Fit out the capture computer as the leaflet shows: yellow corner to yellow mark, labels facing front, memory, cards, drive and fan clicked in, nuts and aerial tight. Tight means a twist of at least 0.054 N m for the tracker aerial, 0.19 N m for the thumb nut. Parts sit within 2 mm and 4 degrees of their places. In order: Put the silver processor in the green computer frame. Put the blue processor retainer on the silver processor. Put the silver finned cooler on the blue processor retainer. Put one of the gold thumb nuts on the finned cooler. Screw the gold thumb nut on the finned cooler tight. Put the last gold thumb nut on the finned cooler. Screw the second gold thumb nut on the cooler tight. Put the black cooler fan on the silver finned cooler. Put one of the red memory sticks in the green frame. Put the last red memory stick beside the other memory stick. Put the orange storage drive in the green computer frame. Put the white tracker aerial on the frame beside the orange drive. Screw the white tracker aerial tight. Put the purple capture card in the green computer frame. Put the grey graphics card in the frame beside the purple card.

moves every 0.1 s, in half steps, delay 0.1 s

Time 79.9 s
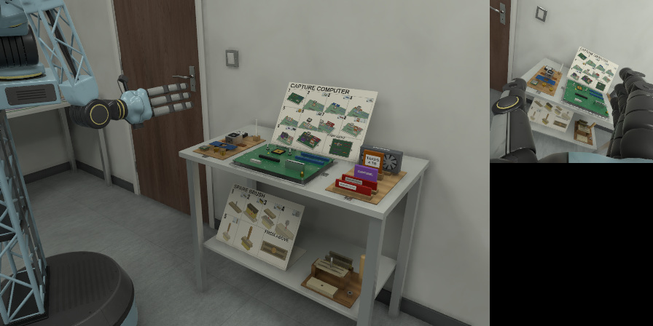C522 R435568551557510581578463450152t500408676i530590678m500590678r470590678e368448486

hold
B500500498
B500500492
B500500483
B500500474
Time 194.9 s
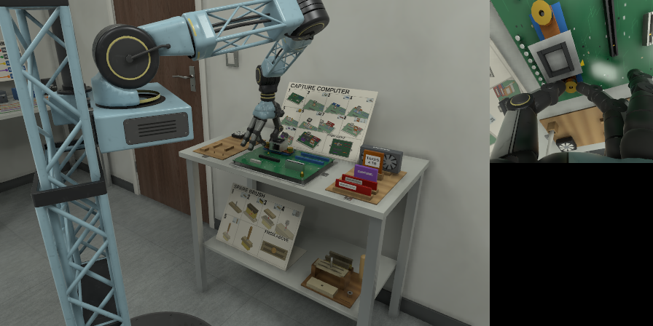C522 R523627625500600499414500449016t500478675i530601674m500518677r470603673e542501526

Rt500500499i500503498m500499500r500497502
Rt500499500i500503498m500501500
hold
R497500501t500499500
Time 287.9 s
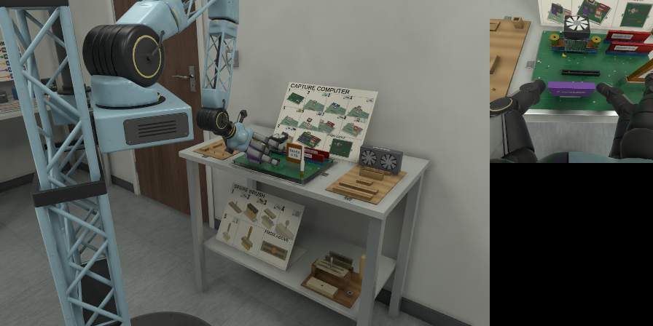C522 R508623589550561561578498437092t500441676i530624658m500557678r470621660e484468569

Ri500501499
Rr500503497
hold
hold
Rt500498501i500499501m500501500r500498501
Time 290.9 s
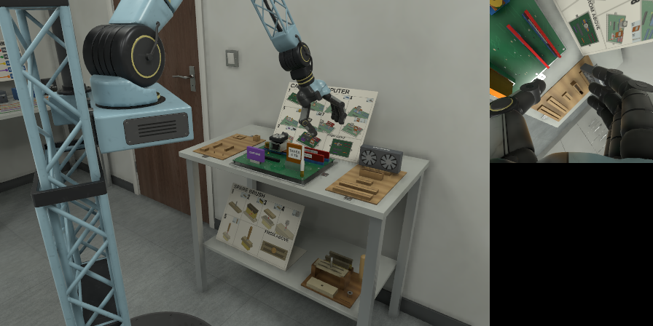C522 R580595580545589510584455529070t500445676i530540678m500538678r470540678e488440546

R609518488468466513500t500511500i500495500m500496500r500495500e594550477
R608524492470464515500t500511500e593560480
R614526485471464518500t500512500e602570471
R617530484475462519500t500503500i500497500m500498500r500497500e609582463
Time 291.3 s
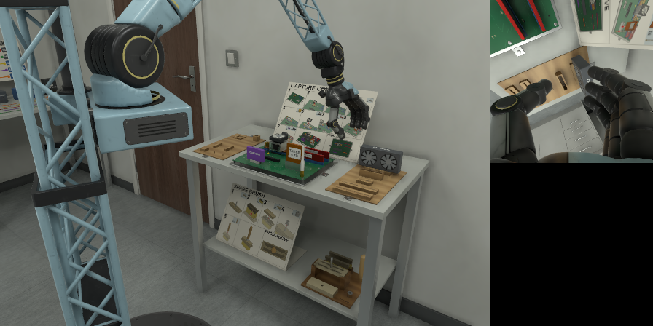C522 R602600577534594499577473557055t500457676i530535678m500535678r470535678e507451541

R614536485478462520500t500511498i500493499m500493499r500493499
R602540490481464519500t500502500i500499500m500500499r500499500
R580542493487472515500t500502500m500501500
R552534496492482510500t500501500i500503500r500503500
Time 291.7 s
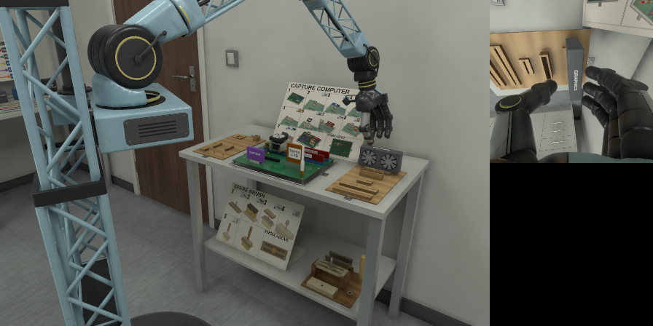C522 R621607574523597492565491576046t500463675i530532678m500532677r470532678e523466535

R525518496t500501500
hold
R499500497
hold
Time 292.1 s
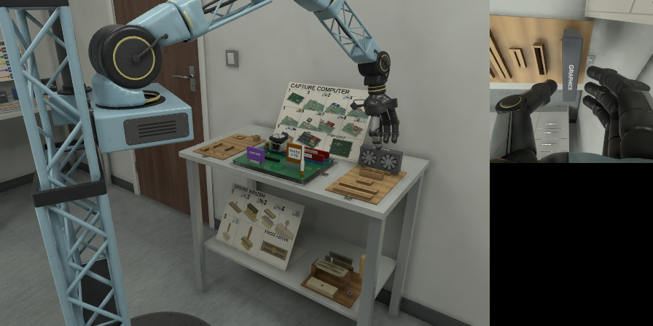C522 R625610573520598491561495579048t500463675i530534678m500534678r470534678e530475532

R499502502500498500500
R499500502
hold
hold
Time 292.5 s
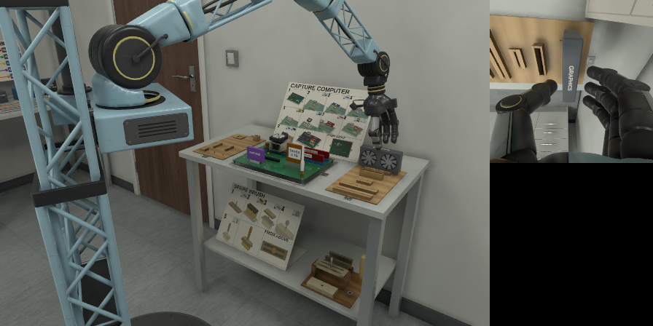C522 R625610573520598491560495580048t500463675i530534678m500534678r470534678e530475532

R500512500
R499530502
R499542502
R501540503
R500526500
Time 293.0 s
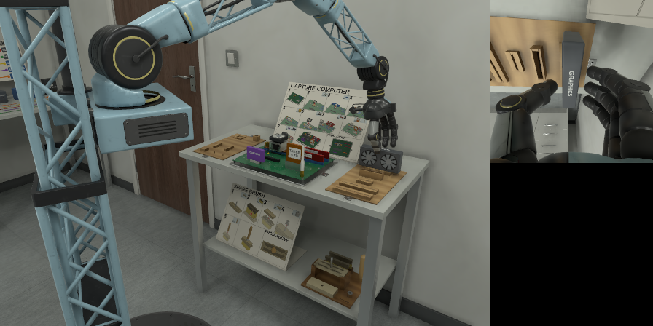C522 R625616574520598491560495580048t500463675i530534678m500534678r470534678e531480534

R500512500
hold
Ri500499500m500499500r500499500
Rt500504500i500496500m500496500r500496500
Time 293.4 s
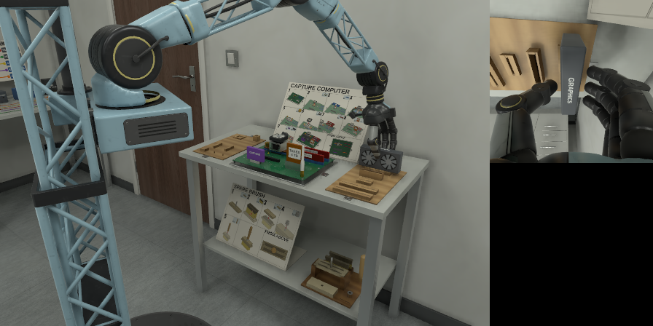C522 R625619574520598491560495580047t500463675i530534678m500534678r470534678e531481534

Rm500495500r500495500
Rt500504500i500496500m500495500r500495500
Rt500504500i500496500m500495500r500495500
Rt500504500i500496500m500495500r500495500
Rt500504500i500496500m500495500r500495500
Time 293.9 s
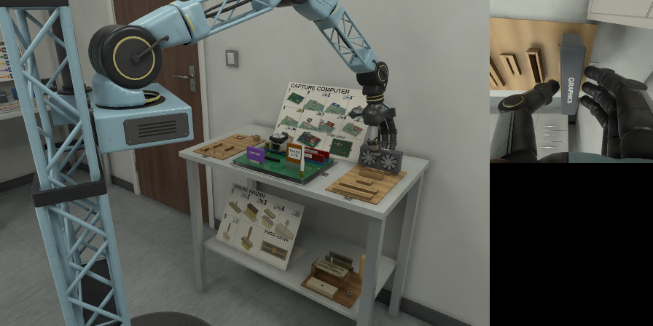C522 R625619574520598491560495580037t500468675i530529678m500528678r470528678e531481534

Rt500504500i500496500m500495500r500495500
Rt500504500i500496500m500495500r500495500
Rt500499500i500496500m500495500r500495500
Ri500496500m500500499r500501500
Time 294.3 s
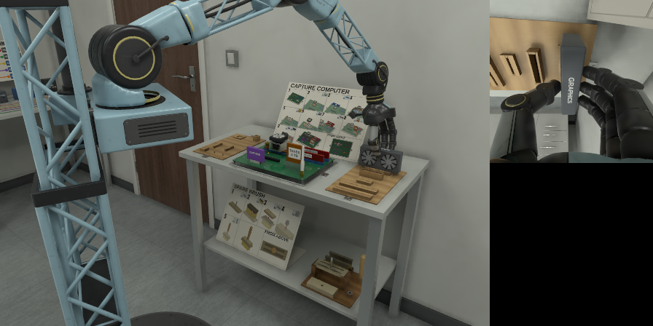C522 R625619574520598491560495580029t500470676i530524678m500523678r470523678e531481534

Ri500496500m500501500r500501500
Ri500496500
Rt500508498i500497499m500495499r500495499
Rt500519494i500491497m500489497r500489497
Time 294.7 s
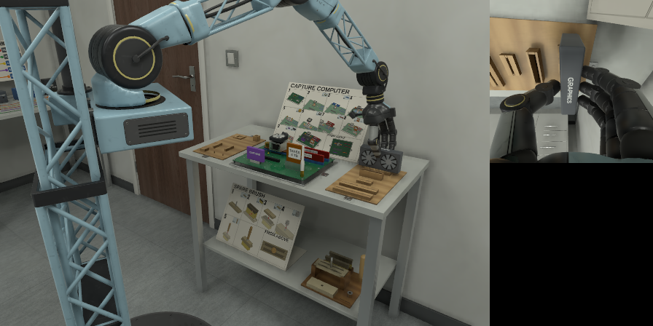C522 R625619574520598491560495580031t500469675i530522678m500523678r470523678e531481534

Rt500529489i500486495m500483495r500483495
Ri500485495m500484495
Rt500528488i500485494m500484494r500484494
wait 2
R498472499t500527489
R489444501
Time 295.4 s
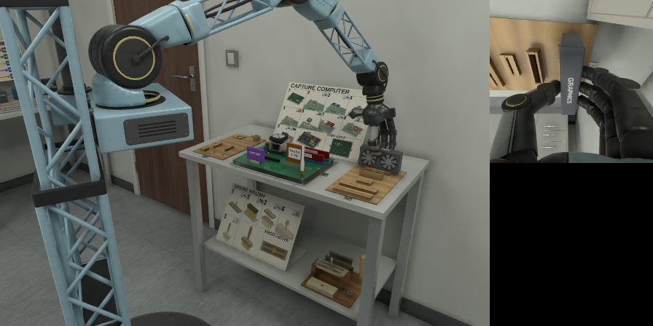C522 R625618574520598491560495580026t500472675i530521678m500521678r470521678e531480534

R457422509
R416424518
R387436528
R374446530
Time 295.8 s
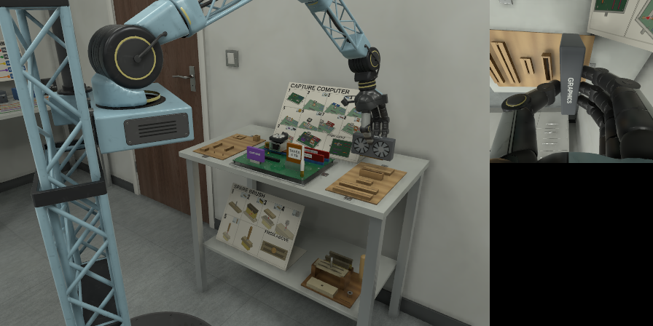C522 R612604577521597492560494580026t500472675i530521677m500521678r470521678e521463535

R368458528
R368462528499502504500
R368468528
R368472530
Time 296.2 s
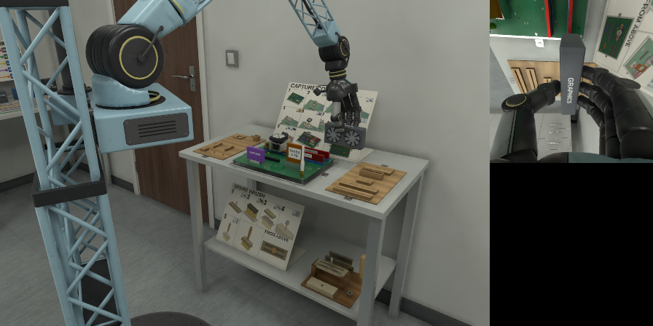C522 R586596583520598492561494579026t500472675i530521677m500521678r470521678e505448539

R365478533497500501500
R363484532
R363492530
R366498529
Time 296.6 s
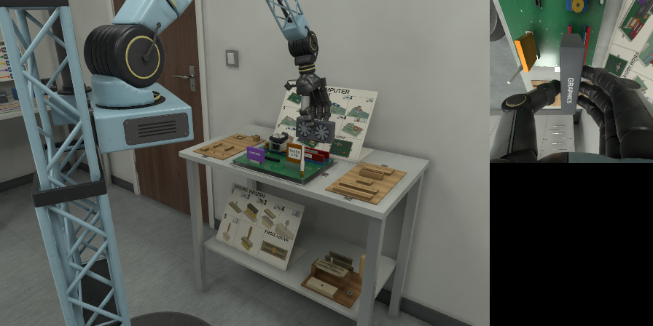C522 R559594589520598491561495579026t500472675i530521677m500521678r470521678e489439544

R366508529
R368520530
R379542527
R396562522
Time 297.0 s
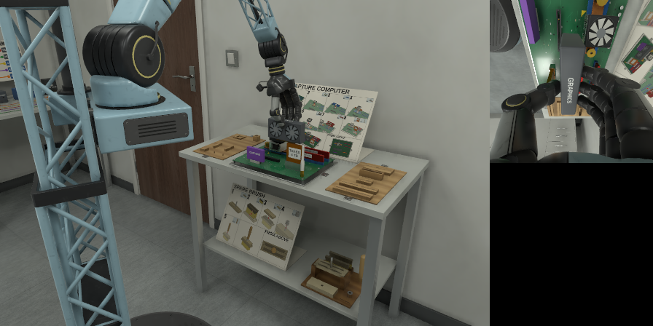C522 R533598596520598491561495579026t500472675i530521677m500521678r470521678e474437551

R428574514500500500500
R461570508
R487542502
hold
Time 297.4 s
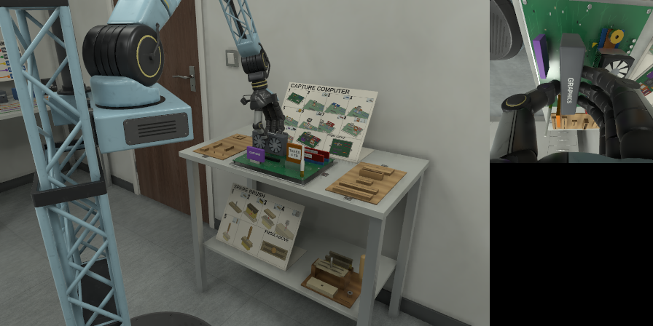C522 R523612598520598491561495579026t500472675i530521677m500521678r470521678e470444560

hold
R498496499
hold
hold
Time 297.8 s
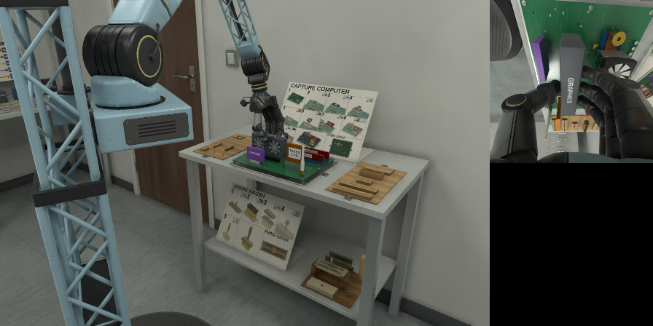C522 R523611598520598491561495579026t500472675i530521677m500521678r470521678e470444560

hold
R501508498
R503518499
R501516498501498498500
R501506498
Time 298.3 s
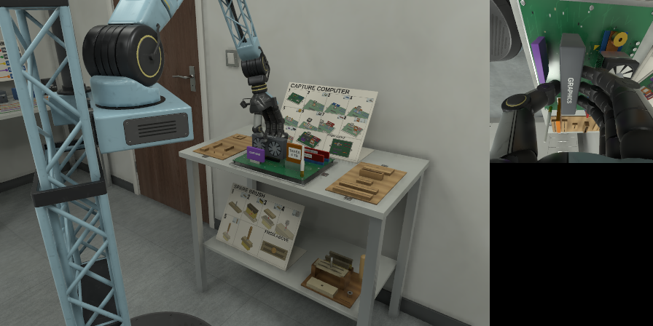C522 R523614598520598491561495579026t500472675i530521677m500521678r470521678e470446561

R499502497
hold
hold
R501508498
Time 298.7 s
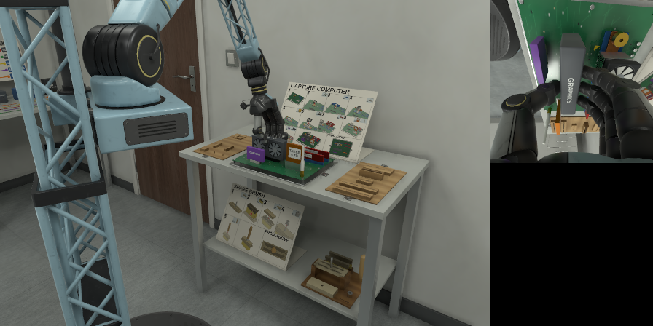C522 R523614598521597492560494580026t500472675i530521677m500521678r470521678e470446561

R503516499499500502500
R500522500
R500524500
R498520499
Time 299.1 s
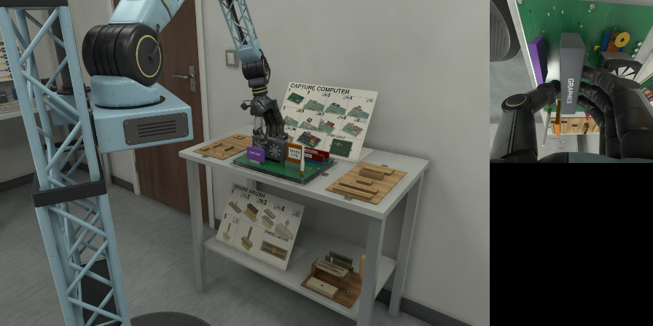C522 R523615598520598492560495580025t500472675i530521677m500521678r470521678e471447561

hold
hold
R501504498
R501494496
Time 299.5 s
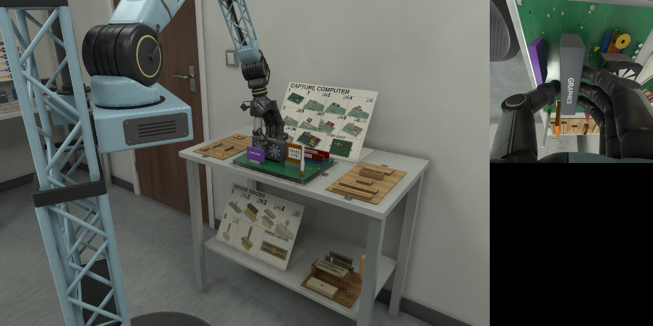C522 R523615598520598491560495580025t500472675i530521677m500521677r470521677e471447562

R503492497
hold
hold
R503496497t500514496i500493498m500492498r500492498
Rt500501500i500499500m500499500r500499500
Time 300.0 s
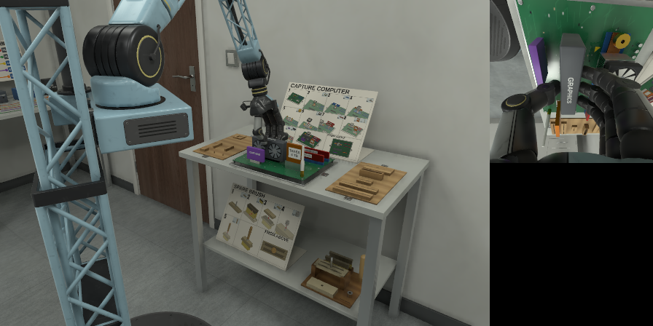C522 R523615598520598491560495580026t500472675i530521677m500521678r470521678e471447561

Rt500499500i500501500m500501500r500501500
hold
Rt500500499i500501499m500501499r500501499
Rt500500499i500501500
R498498499t500496500i500505500m500505500r500505500
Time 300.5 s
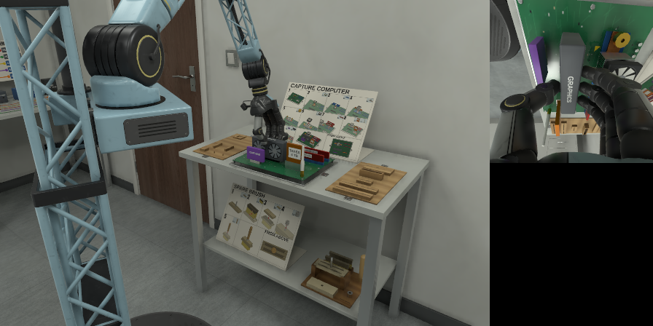C522 R524615598520598491560495580030t500469675i530523677m500523678r470523678e471447561

Rt500492500i500510500m500511500r500511500
Rt500491500i500509500
Rt500495500m500507500r500507500
Rt500499501
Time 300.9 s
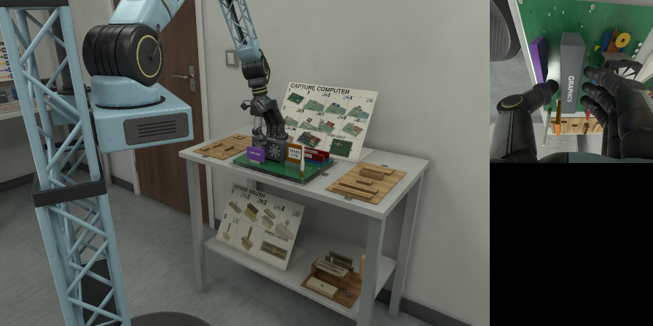C522 R523615598520598491560495580046t500463675i530532677m500532678r470532678e471446561

Rt500502501
Rt500503501
Rt500502500
Ri500501501
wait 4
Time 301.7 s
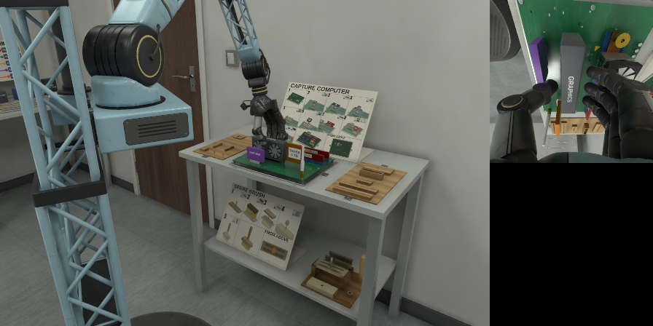C522 R523615598520598491560495580046t500464676i530534678m500533678r470533678e471446561

hold
R501474498500498500500t500496500i500503499m500504500r500504500
R496446492499496502500t500493500i500507499m500507500r500507500
R484420473500482506500t500490500i500510499m500510500r500510500
R468414451500468513500t500488500i500512500m500512500r500512500
R459418434501456517500t500487500i500512500m500512500r500512500
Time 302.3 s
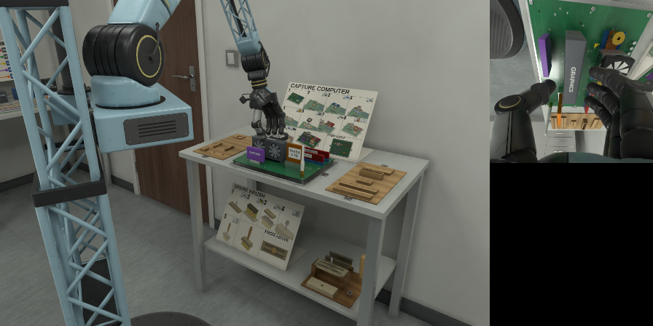C522 R521604595518598493554496584060t500458676i530541678m500541678r470541678e471434550

R454424428500452519500t500487500i500512500m500512500r500512500
R454436428500450519500t500487500i500512500m500512500r500512500
R456442435502452520500t500487500i500512500m500512500r500512500
R464456444503460518500t500487500i500512500m500512500r500512500e522458415
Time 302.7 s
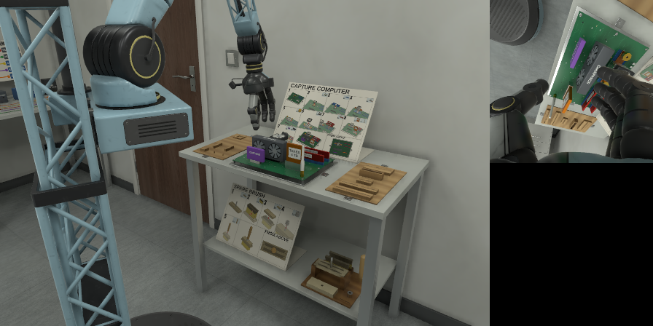C522 R512589581508600498524500597088t500444676i530555678m500555678r470555678e477420528

R473466455502470513500m500509500r500509500e513470435
R483482475501482509500
R492494491
R501500496
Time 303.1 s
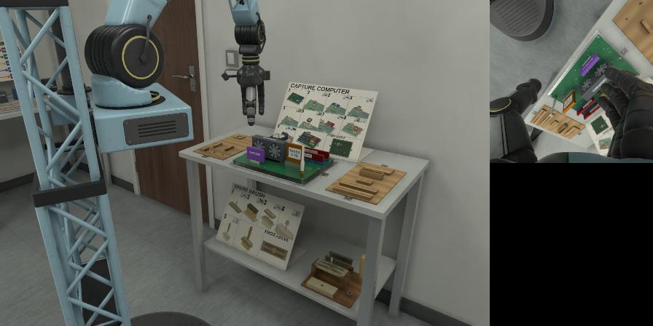C522 R506583574501600501505499600108t500433676i530565678m500565678r470565678e478416518

hold
hold
hold
hold
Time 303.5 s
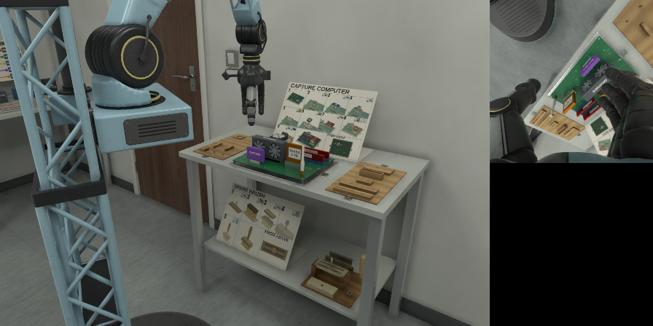C522 R507583574501600501505499600109t500433676i530565678m500565678r470565678e479416518

R497500501
hold
hold
hold
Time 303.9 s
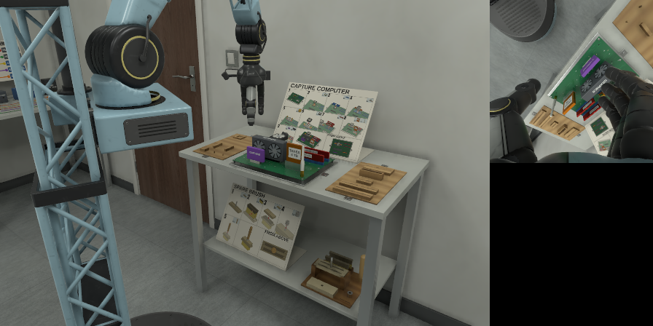C522 R506583574501600500505499600109t500433676i530565678m500565678r470565678e479416518

hold
hold
hold
hold
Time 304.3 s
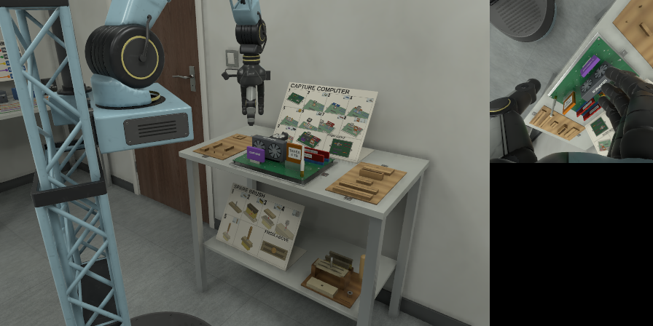C522 R507583574501600500505499600109t500433676i530565678m500565678r470565678e479416518

hold
hold
hold
hold
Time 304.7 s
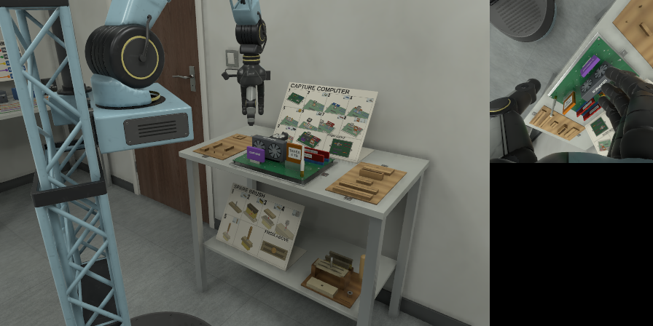C522 R507583574501600500505499600109t500433676i530565678m500565678r470565678e479416518

done
